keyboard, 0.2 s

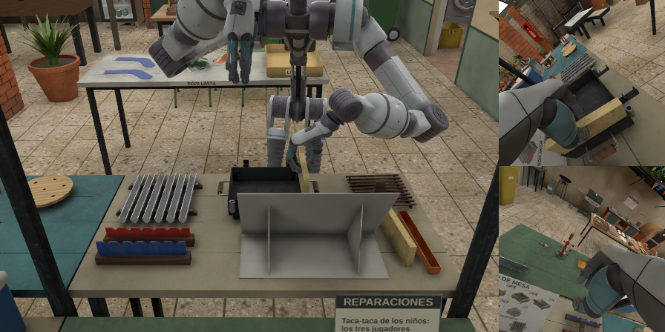R -20 332 982, 0 100 0, -19 0 -98, 30, tips 21 33 153, 30 83 155, 6 83 154. L 167 739 1212, -1 100 -7, 100 1 -3, 14, tips 21 -40 153, 29 -74 155, 6 -75 154. Base. Camera 892, -1 52 86, 100 2 0

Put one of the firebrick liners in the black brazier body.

R> x1 L> f4 s1 i1 x14
